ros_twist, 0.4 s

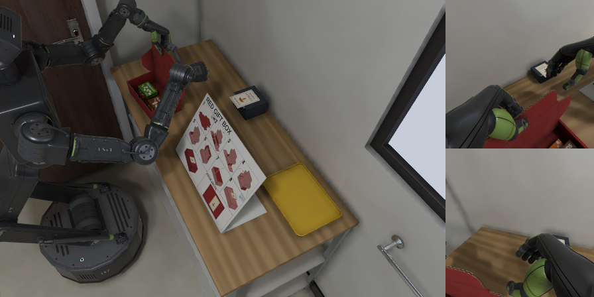R 632 14 227, -3 64 -77, 100 7 1, 48, tips 15 15 125, 21 78 125, 4 78 125, -13 79 121, -28 81 109. L 569 158 252, -3 -34 -94, -100 8 0, 0, tips 17 -40 124, 19 -53 124, 5 -50 126, -12 -47 121, -27 -49 109. Base. Camera 224 -1044 1188, 29 54 -79, 90 -44 3

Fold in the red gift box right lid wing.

right_twist: {linear: {x: 0.005, y: -0.010, z: -0.034}, angular: {x: 0.16, y: -0.01, z: -0.13}}
right_gripper: {position: 0.048}
right_thumb: {thumb_x: 0.000, thumb_y: 0.000, thumb_z: 0.000}
right_index: {index_x: 0.000, index_y: 0.000, index_z: 0.000}
right_middle: {middle_x: 0.000, middle_y: 0.000, middle_z: 0.000}
right_ring: {ring_x: 0.000, ring_y: 0.000, ring_z: 0.000}
right_little: {little_x: 0.000, little_y: 0.000, little_z: 0.000}
left_twist: {linear: {x: 0.000, y: 0.000, z: 0.000}, angular: {x: 0.00, y: 0.00, z: 0.00}}
left_gripper: {position: 0.000}
left_thumb: {thumb_x: 0.000, thumb_y: 0.000, thumb_z: 0.000}
left_index: {index_x: 0.000, index_y: 0.000, index_z: 0.000}
left_middle: {middle_x: 0.000, middle_y: 0.000, middle_z: 0.000}
left_ring: {ring_x: 0.000, ring_y: 0.000, ring_z: 0.000}
left_little: {little_x: 0.000, little_y: 0.000, little_z: 0.000}
cmd_vel: {linear: {x: 0.000, y: 0.000}, angular: {z: 0.000}}
